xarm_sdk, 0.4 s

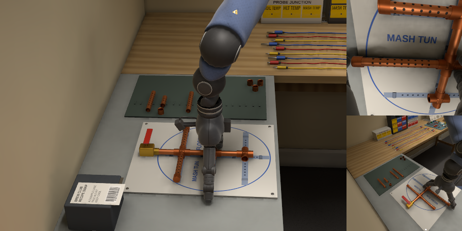R 626 122 25, 3 -5 -100, 48 -88 6, 152, tips 0 -104 169, 15 103 171, -15 103 171. Base. Camera -17 1129 913, 51 -68 -52, -82 -58 -5
arm.set_servo_cartesian([626.2, 121.5, 24.7, 176.7, 0.1, 28.5])
arm.set_gripper_position(850)
arm.move_thumb(0.0, -104.2, 169.1)
arm.move_index(15.2, 102.7, 170.6)
arm.move_middle(-15.2, 102.6, 170.6)
base.move(0.0, 0.0, 0.0)

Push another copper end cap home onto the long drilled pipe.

arm.set_servo_cartesian([627.3, 120.8, 28.2, 176.9, 0.0, 28.5])
arm.set_gripper_position(849)
arm.move_thumb(0.0, -91.2, 176.8)
arm.move_index(15.2, 90.7, 177.6)
arm.move_middle(-15.2, 90.6, 177.6)
